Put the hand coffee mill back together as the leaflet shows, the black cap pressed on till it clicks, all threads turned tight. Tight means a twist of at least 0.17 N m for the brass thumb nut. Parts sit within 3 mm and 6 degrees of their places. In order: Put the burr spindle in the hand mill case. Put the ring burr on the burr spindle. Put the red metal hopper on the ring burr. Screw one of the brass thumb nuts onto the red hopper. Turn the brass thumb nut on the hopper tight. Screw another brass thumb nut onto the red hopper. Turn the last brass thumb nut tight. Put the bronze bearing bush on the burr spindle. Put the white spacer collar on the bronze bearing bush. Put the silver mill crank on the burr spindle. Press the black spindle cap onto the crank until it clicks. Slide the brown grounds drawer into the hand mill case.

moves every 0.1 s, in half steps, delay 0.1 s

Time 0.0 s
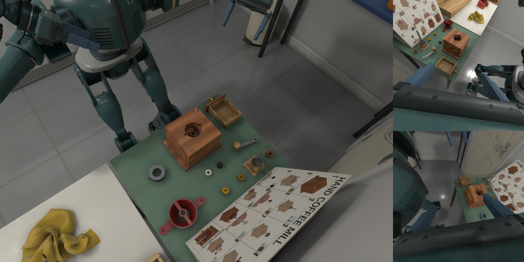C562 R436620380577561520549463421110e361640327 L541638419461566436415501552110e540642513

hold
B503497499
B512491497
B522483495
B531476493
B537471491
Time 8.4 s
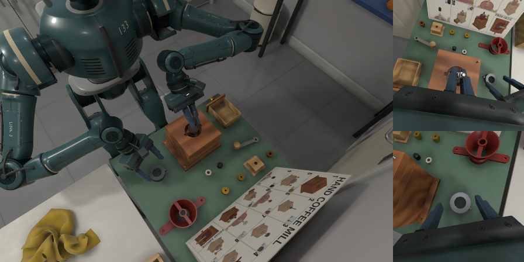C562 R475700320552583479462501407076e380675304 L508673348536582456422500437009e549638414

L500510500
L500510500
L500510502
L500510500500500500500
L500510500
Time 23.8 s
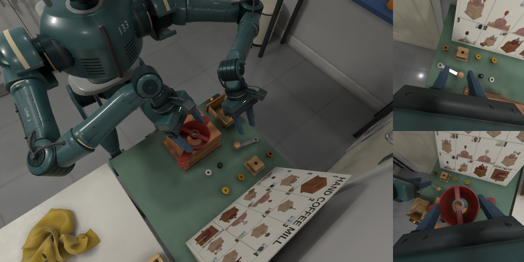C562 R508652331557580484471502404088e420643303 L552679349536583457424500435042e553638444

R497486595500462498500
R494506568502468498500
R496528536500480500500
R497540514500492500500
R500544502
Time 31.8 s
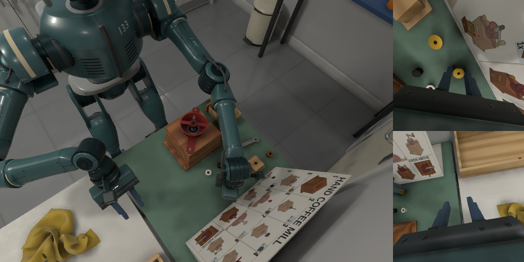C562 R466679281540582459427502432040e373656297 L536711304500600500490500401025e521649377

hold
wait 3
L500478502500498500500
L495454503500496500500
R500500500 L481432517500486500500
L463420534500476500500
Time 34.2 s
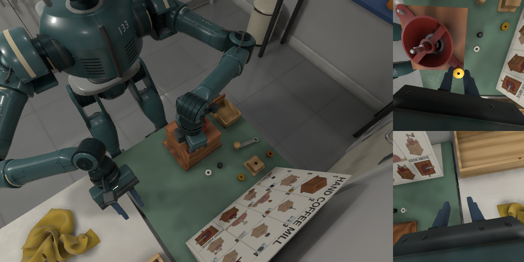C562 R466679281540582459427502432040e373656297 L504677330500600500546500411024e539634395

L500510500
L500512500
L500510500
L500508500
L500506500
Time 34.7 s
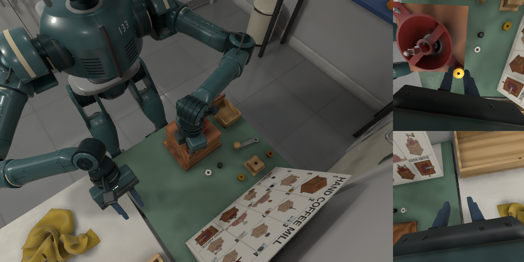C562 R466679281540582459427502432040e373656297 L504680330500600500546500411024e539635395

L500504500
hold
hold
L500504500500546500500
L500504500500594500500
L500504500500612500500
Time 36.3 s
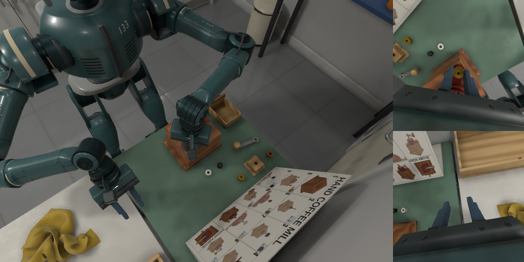C562 R466679281540582459427502432040e373656297 L504680330500600500404500530024e540636395

L498504500500614500500
L498504500500614500500
L498504500500614500500
L498504500500614500500
L498504500500614500500
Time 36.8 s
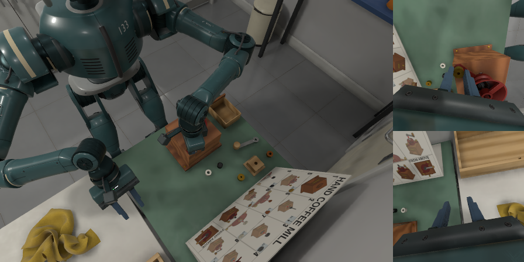C562 R466679281540582459427502432040e373656297 L504680330500600499479501598024e540636395

L498504500500614500500
L498504500500614500500
L498504500500614500500
L498506500500614500500
L498506500500614500500
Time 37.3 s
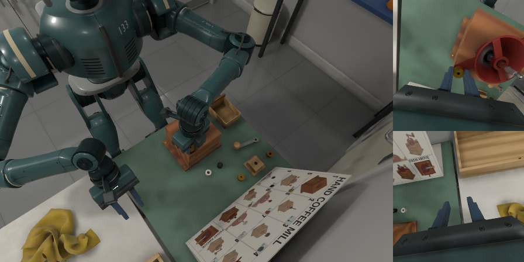C562 R466679281540582459427502432040e373656297 L504680330500600499575501566024e540636395

L498506500500614500500
L498506500500614500500
L498506500500606500500
L498506500500568500500
hold
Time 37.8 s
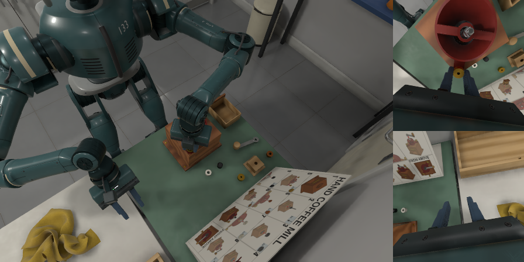C562 R466679281540582459427502432040e373656297 L504680330500600499596500473024e540636395

hold
hold
L500504500500452500510
L500502500500402500507
L500500500500384500500
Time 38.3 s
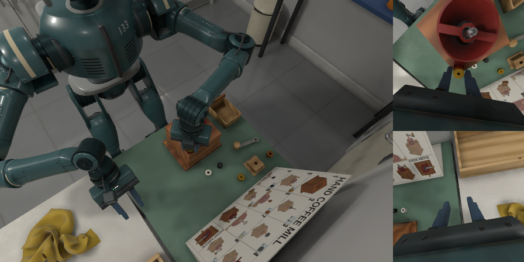C562 R466679281540582459427502432040e373656297 L504681330500600500600500493032e540636395

L498498500500382500500
L498500500500382500500
L500500500500382500500
L500500500500382500500
L500500500500382500500
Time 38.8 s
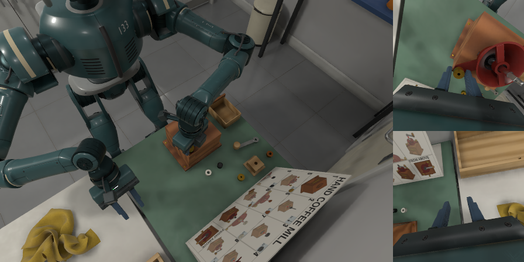C562 R466679281540582459427502432040e373656297 L504680330500600500550500586031e539636395

L500500500500382500500e502492500
L500500500500382500500
L500500500500382500500
L500500500500382500500
L500500500498382500500
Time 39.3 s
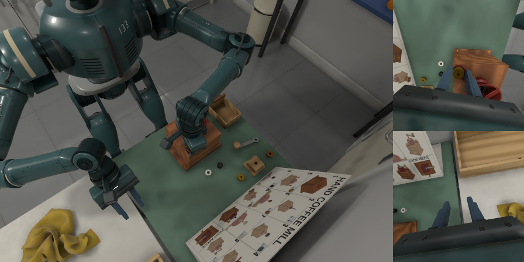C562 R466679281540582459427502432040e373656297 L504680330500600500445500583031e539635395

L500500500498382500500
L500500500500382500500
L500500500500382500500
L500500500500382500500
L500500500500382500500
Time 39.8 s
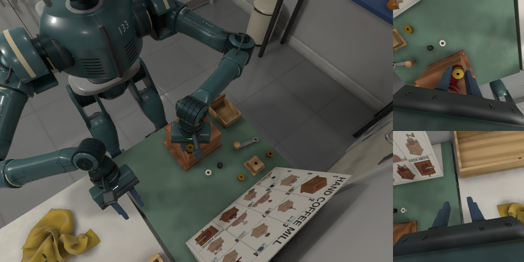C562 R466679281540582459427502432040e373656297 L504680330500600499401500487031e539636395

L500500500500382500500
L500500500500382500500
L500500500500382500500
L500500500500382500500
L500500500500384500500
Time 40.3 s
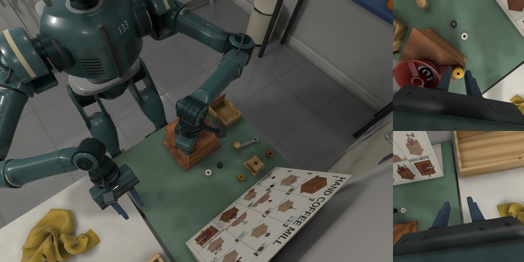C562 R466679281540582459427502432040e373656297 L504680330500600500468500405031e539636395

L500500500500384500500
L500500500500382500500e502492500
L500502500500390500500
L500500500500430500500
L500500500500484500490
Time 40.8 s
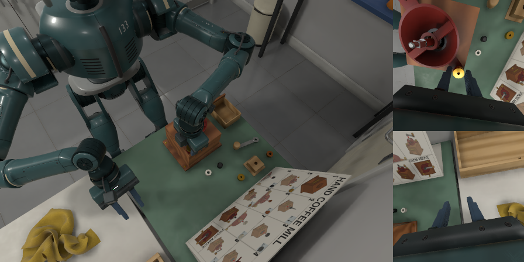C562 R466679281540582459427502432040e373656297 L504680330500600500565500424031e539635395

L500500500500546500500
L500500500500594500500
L500500500500614500500
L500500500500618500500
L500500500500618500496
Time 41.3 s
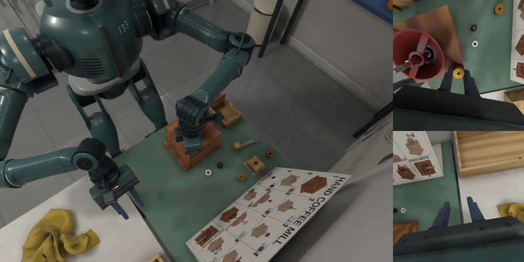C562 R466679281540582459427502432040e373656297 L504680330500600499506499400024e539636395

L500500500500618500500
L500500500500618500500
L500500498500620500500
L500500498500620500500
L500500498500618500500
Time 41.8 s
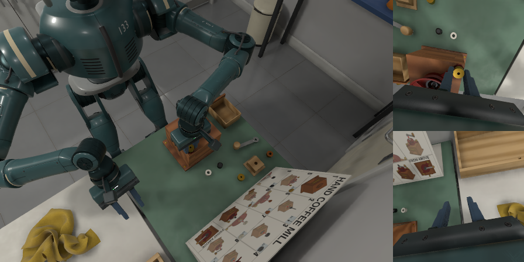C562 R466679281540582459427502432040e373656297 L504680330500600500413500451024e540636395

L500500498500618500500
L498500498500618500500
L498500498500618500500
L498500498500618500500
L498500498500618500500
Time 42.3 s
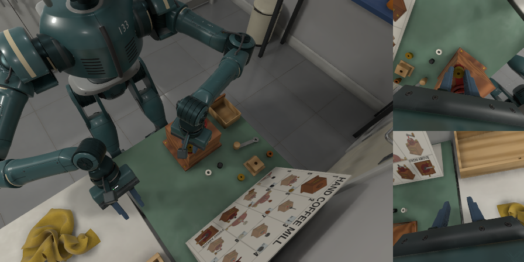C562 R466679281540582459427502432040e373656297 L504680330500600500417500556024e540636395

L498500498500620500500
L496500499500620502500
L496500499500618502500
L496500499500618500500
L496500499500618500500
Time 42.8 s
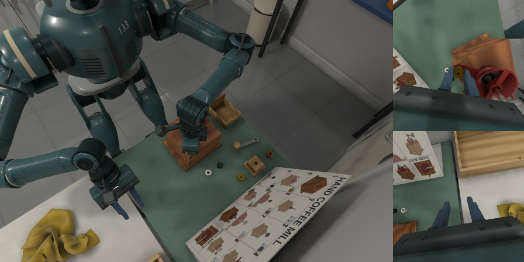C562 R466679281540582459427502432040e373656297 L504681330500600500514500599024e540636395

L496500499502618500500
L498500500502620502500
L498500502502620502500
L498500502500618500500
L498500502500618500500
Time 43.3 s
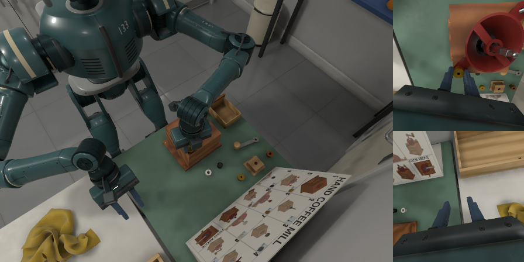C562 R466679281540582459427502432040e373656297 L504681330500600500595500531024e540636395

L498500502500610500500
L498500502500570500500
hold
hold
hold
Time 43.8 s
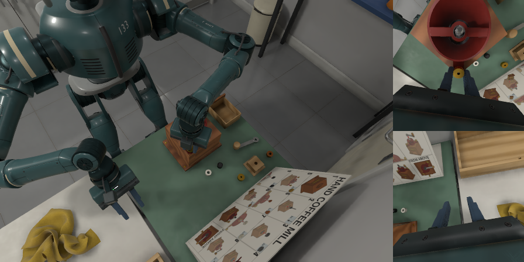C562 R466679281540582459427502432040e373656297 L504681330500600499595500467024e540636395

L500500502500450500510
L500500502500400500507
L500500502500382500500
L500500500500382500500
L500500500500382500500
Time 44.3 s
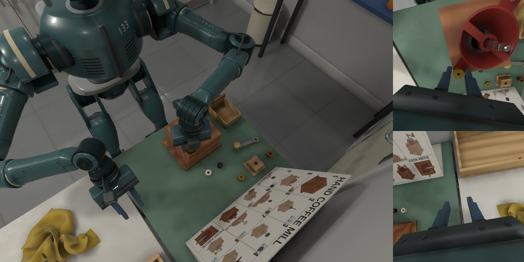C562 R466679281540582459427502432040e373656297 L504681330500600499593500536031e540636395

L500500500500382502500
L500500500500382502500e500492498
L500502500500380500500
L500500500500380500500
L500500500500382500500
